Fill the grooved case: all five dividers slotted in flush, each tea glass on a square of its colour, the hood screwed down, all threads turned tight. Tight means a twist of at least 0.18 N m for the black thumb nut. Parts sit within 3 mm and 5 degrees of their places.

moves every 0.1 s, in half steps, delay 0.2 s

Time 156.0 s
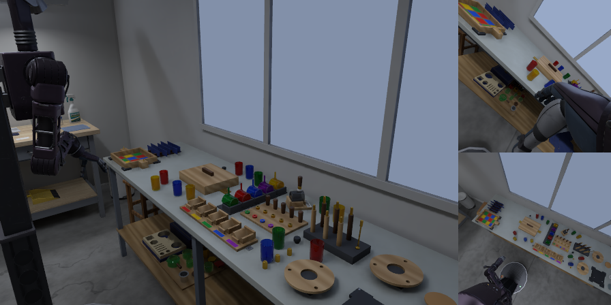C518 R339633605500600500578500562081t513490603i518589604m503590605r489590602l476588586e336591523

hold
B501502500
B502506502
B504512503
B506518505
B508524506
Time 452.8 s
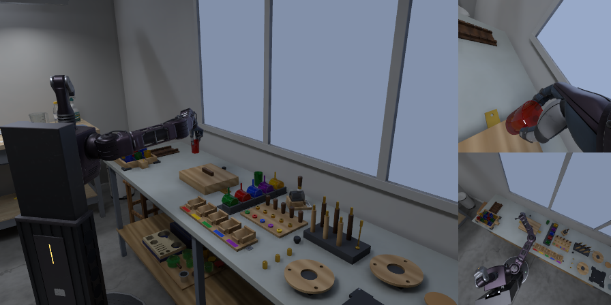C518 R443627709500600500537500593040t513512605i520565606m506564605r492535547l482535543e438585615

B540554527
B539552526
B538551525
B537549524
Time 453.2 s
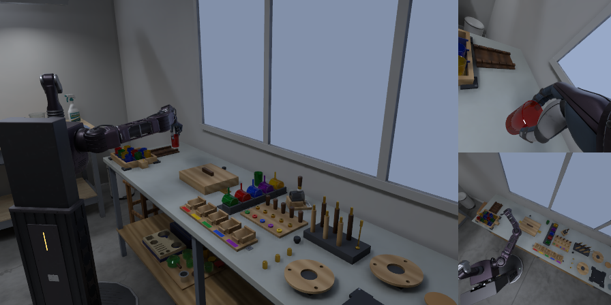C518 R406627743500600500528500596040t513512605i520565606m506564605r492535547l482535543e406585653

B534545522
B532543521
B530540520
B527536518
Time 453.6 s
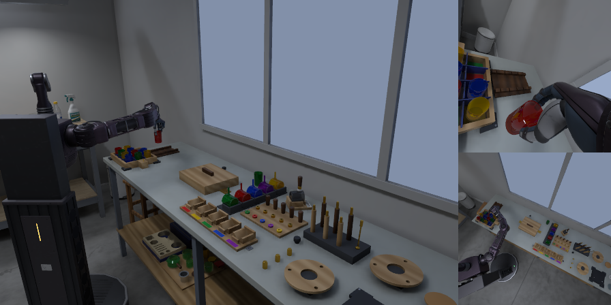C518 R376627767500600500521500598040t513512605i520565606m506564605r492535547l482535543e382585676

B525532516
B522529515
B520526513
B517522511
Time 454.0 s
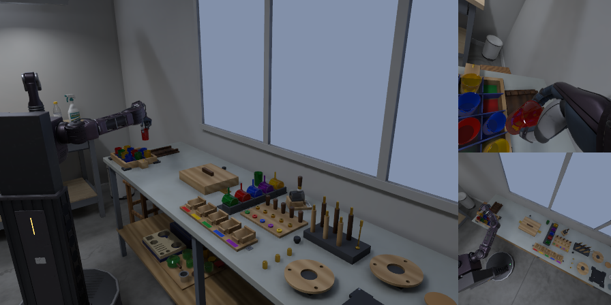C518 R355627781500600500517500599040t513512605i520565606m506564605r492535547l482535543e368585689

B514518509
B511514507
B507510505
B504506503
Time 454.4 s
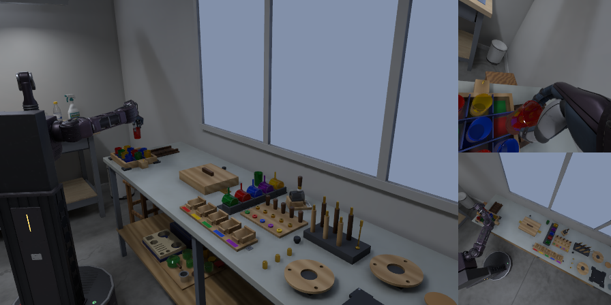C518 R339627791500600500513500599040t513512605i520565606m506564605r492535547l482535543e354585701

hold
hold
hold
hold
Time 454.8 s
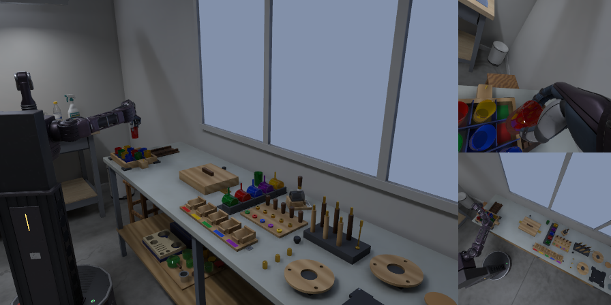C518 R337627792499600500513500599040t513512605i520565606m506564605r492535547l482535543e352585703

hold
hold
hold
hold
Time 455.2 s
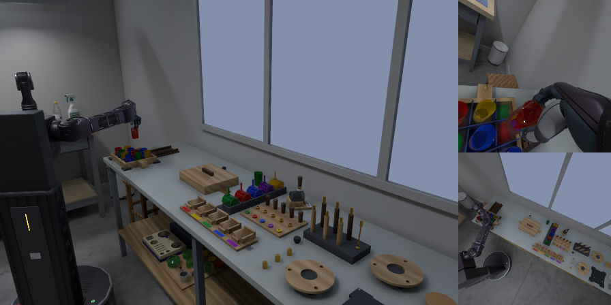C518 R337627792500600500513500599040t513512605i520565606m506564605r492535547l482535543e351585703

R504512500
R510528503
R515550506
R517566506
R516574504
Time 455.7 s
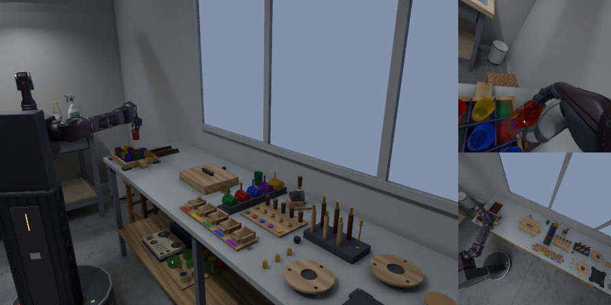C518 R339633793499600500513500599040t513512605i520565606m506564605r492535547l482535543e351588703

R510574503
R504570500
R500568498
R498562498
